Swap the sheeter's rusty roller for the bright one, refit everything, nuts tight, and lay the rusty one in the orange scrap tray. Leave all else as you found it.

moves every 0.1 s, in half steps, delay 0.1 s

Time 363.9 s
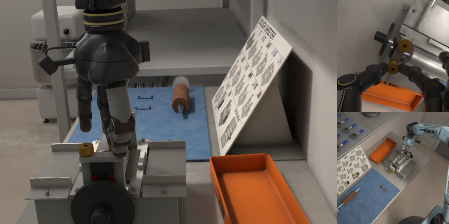C520 R474576430500600500474500597017t500479675i530595676m500519677r470595676e380450467

R498498501501598502500
R497498503501598502500
R497498503500598500500
R498498504500596500500
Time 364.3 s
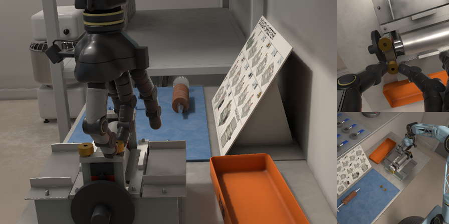C520 R474576430500600500545500589017t500479675i530595676m500519677r470595676e385447473

R498498504501596502500
R500498503501598502500
R501498504500598500500
R499498506500598500500
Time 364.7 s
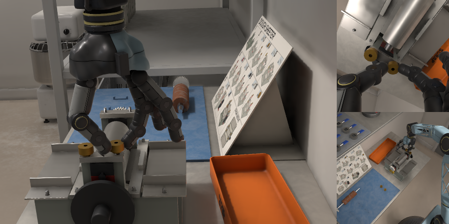C520 R474576430500600500593500538017t500479675i530595676m500519677r470595676e390445480

R501498504501598502500
R501498504503598500500
R501498504500596500500
R502498506500596500500
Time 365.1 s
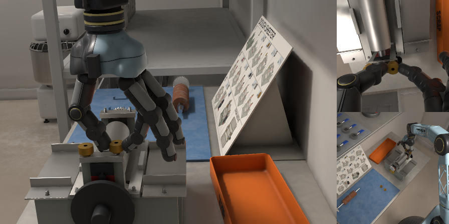C520 R474576430500600500594500467017t500479675i530595676m500519677r470595676e395444488

R504498505501598502500
R504498505503598500500
R504500505502596499500
R503500503500596500500
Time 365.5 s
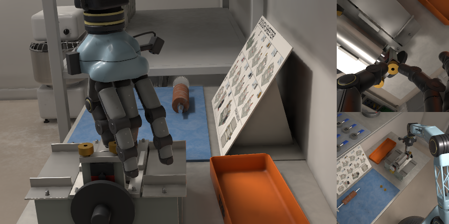C520 R474576430500600500549500413017t500479675i530595676m500519677r470595676e401444494

R504500502501598502500
R504500502501598502500
R504500502501596502500
R504500502500596500500
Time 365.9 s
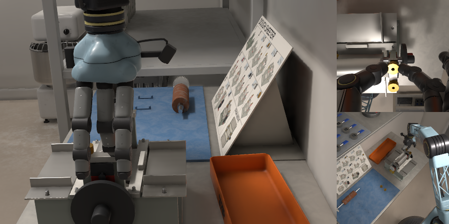C520 R474576430500600500480500402017t500479675i530595676m500519677r470595676e406445501

R504500502500598500500
R503500500502598499500
R503500500503598500500
R503500500501598502500
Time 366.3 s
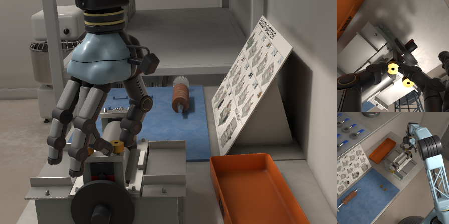C520 R474576430500600500420500440017t500479675i530595676m500519677r470595676e412448508

R503500500501598502500
R501500502500596500500
R500502500500596500500
R500502500500596500500
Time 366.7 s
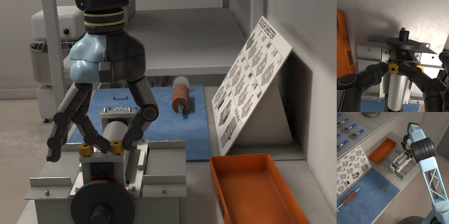C520 R474576430500600500400500507017t500479675i530595676m500519677r470595676e418451514

R500502500501592502500
R500502500501576502500
R500502500500562500500
R498502501500554500500
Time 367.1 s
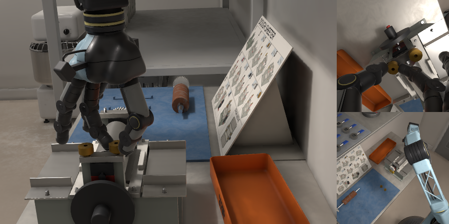C520 R474576430500600500425500566016t500479675i530595676m500519677r470595676e423455520

R498502501500546500500t500511496m500481493e523524522
R498502501500526500500t500503499m500495499
R498502501500508500500t500499500m500501500
hold
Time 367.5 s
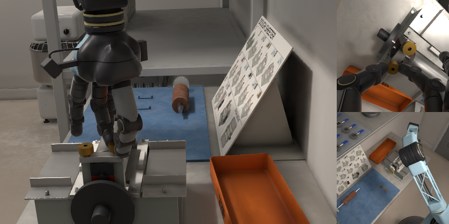C520 R474576430500600500450500587017t500478676i530595676m500519677r470595676e426459524

Rm500501500
Rt500499500m500501500
Rt500496500i500502499m500504500r500502499
Rt500494500i500513494m500506500r500513493
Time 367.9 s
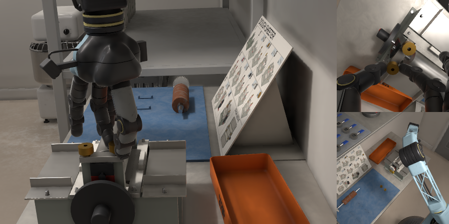C520 R474576430500600500450500587022t500476676i530595676m500522678r470595676e426459524

Rt500494500i500517491m500504500r500520489
Rt500497500i500520488r500518490
Ri500516489r500514490
Ri500513490r500512491
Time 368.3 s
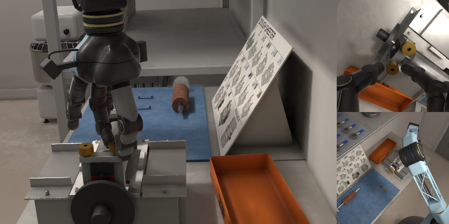C520 R474576430500600500450500586031t500471676i530613666m500526678r470613666e426459524

Ri500508493
Ri500505496r500506495
Rr500502498
R500498500500494500500
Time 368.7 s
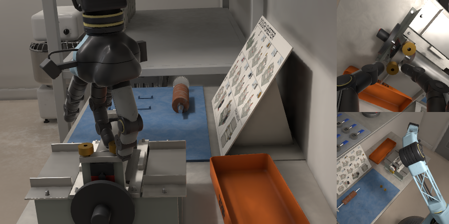C520 R474576430500600500450500586031t500471676i530624657m500526678r470623658e426459524

R500490500500476500500
R500484500500452500500
R500484500500430500500
R500490500500414500500
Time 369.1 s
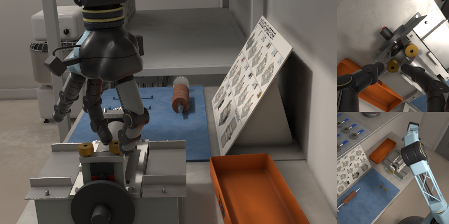C520 R474574430500600500430500572031t500471676i530625657m500526678r470624657e424457522

R501494502499408498500
R500498500499406498500
R500498500499406498500
R500498500500408500500
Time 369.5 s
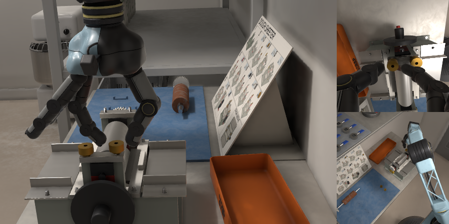C520 R474573430500600500401500512031t500471676i530625657m500526678r470624657e419452517

R500498500500408500500
R501498502499404498500
R498500501499402498500
R498500501499404498500
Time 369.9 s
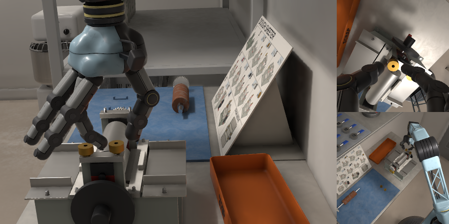C520 R474573430500600500416500445031t500471676i530625657m500526678r470624657e414448511

R500498500499404498500
R500498500500402500500
R500498500500402500500
R500498500499404498500
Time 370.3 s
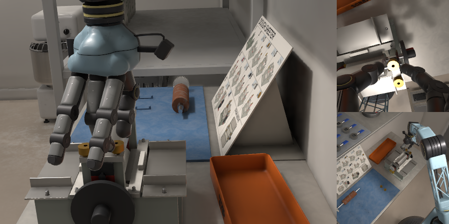C520 R474573430500600500474500404031t500471676i530625657m500526678r470624657e408445505

R500498500499404498500
R498498501500404500500
R500500500500404500500
R500500500500402500500
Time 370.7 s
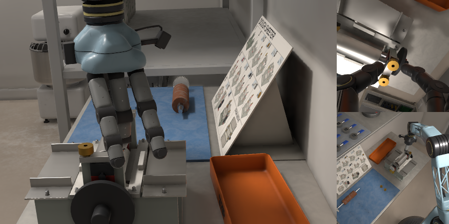C520 R474573430500600500543500410031t500471676i530625657m500526678r470624657e403443499

R500498500499402498500
R500498500499404498500
R500498500500404500500
R500498500500402500500
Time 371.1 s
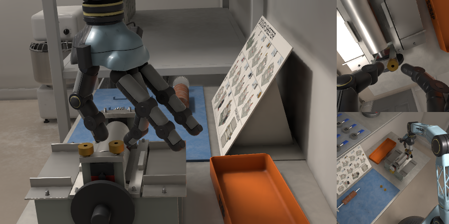C520 R474573430500600500592500461031t500471676i530625657m500526678r470624657e397443492

R500500500500402500500
R498500501499404498500
R500500500499404498500
R500498500500402500500
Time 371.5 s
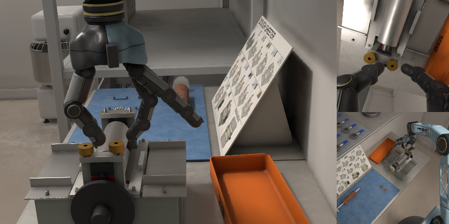C520 R474573431500600500595500531031t500471676i530625657m500526678r470624657e392443486

R500498500500402500500
R500500500500404500500
R498500501499404498500
R500500500499404498500
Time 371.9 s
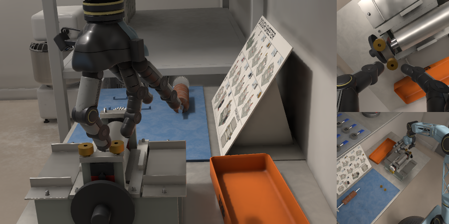C520 R474573430500600500551500586031t500471676i530625657m500526678r470624657e388444479

R500500500500402500500
R502500499500402500500
R500500500499404498500
R498500501499404498500
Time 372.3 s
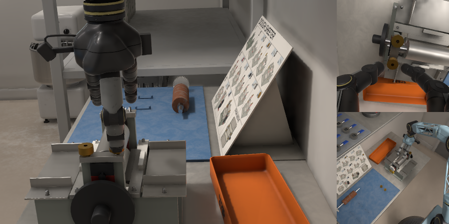C520 R475573430500600500481500598031t500471676i530625657m500526678r470624657e383446472

R498504501500402500500
R502510499500408500500
R502514499499426498500
R500512500499448498500t500503500m500498500
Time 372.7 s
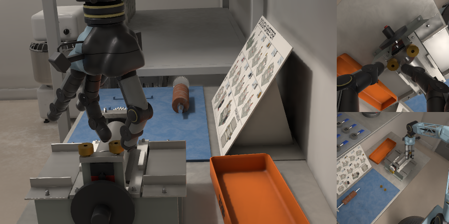C520 R475574431500600500423500564031t500471676i530625657m500526678r470624657e378450465

R498506501500474500500t500505500m500496500
Rt500505500m500496500
Rt500505500m500496500
R501500502t500505500m500496500
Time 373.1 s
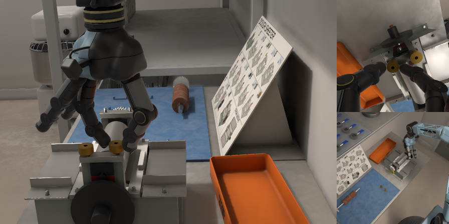C520 R475576430500600500413500550024t500475676i530625657m500523678r470624657e377452462

Rt500505500m500496500
Rt500501500m500498500
Rt500508497i500498502m500487495r500496503
Rt500514494i500494505m500477490r500493506
Rt500519492i500491508m500472487r500493506
R500500500500512500500i500491507r500492506
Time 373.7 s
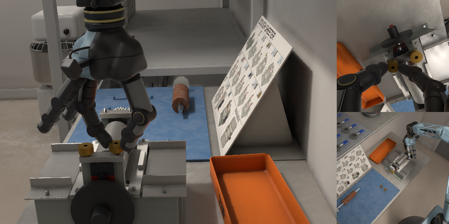C520 R475576431500600500413500550018t500479676i530621660m500520677r470620661e377452462

R500500500500546500500i500492506m500472488r500492506
R500500500500578500500i500492506r500492506
R501500502500594500500i500492505r500492505
R501500502501596502500i500492505m500473488r500492505
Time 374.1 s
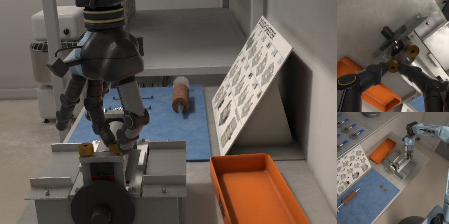C520 R475576430500600500439500579017t500479675i530612668m500519677r470611668e379450466

R500500500501598502500i500496503r500492505
R500500500501598502500i500494503r500492505
R500500503500598500500i500496502r500492504
R500502503500596500500i500501499r500495502
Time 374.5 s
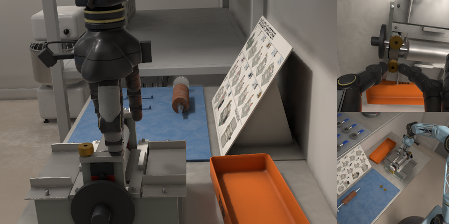C520 R475576430500600500507500600016t500479675i530604673m500519677r470602673e384447473

R500500503500596500500
R501500502501598502500r500496501
R501502502503598500500
R500502503502598499500
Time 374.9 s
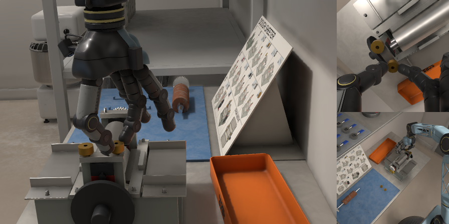C520 R474576430500600500571500571016t500479675i530602674m500519677r470596675e389445480

R500502503500598500500
R500502503501596502500
R503502503501596502500
R503502503501598502500
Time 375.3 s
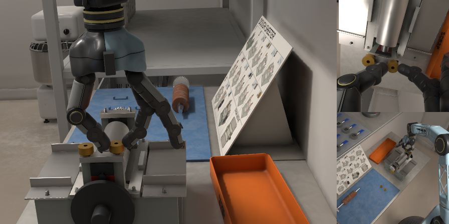C520 R474575430500600500600500507016t500479675i530603674m500519677r470594676e394444487

R503502503500598500500
R503502503502598499500
R501502502502596499500
R501502502501596502500
